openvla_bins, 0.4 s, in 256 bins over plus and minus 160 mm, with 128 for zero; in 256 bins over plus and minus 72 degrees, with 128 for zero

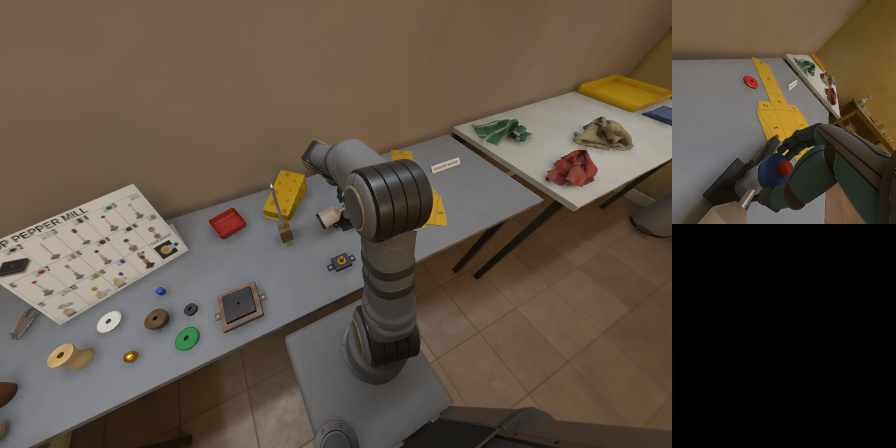R 44 -88 724, -1 62 78, 90 -33 28, 47, tips 12 9 105, 20 69 106, 5 70 106. Base. Head -26 52. Camera 638, 0 -62 -79

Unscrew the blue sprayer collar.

128 128 128 128 177 190 151 128 128 128 128 128 128 128 128 128 128 128 128 128 128
